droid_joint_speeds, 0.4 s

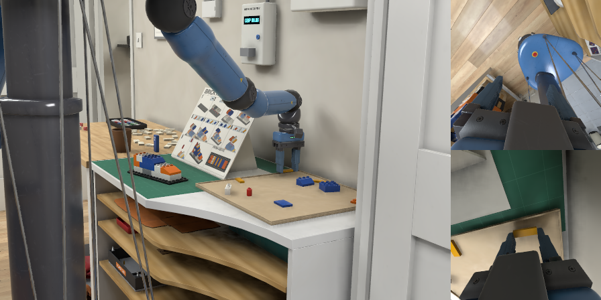R joints 12 48 40 0 -88 -58, 675 -347 33, -1 0 -100, 72 -70 0, 47. L joints 10 -48 143 0 -100 -10, 135 225 20, -9 -1 -100, 0 -100 1, 94. Torso joints 618. Base. Camera -1097 -796 451, 92 35 -19, 36 -93 1

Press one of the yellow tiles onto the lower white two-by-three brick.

[0.00, -0.03, 0.27, 0.00, -0.24, 0.00, 0.51, -0.01, 0.00, 0.00, 0.00, 0.00, 0.01, 0.00, 0.000, 0.000, 0.000, 0.000]
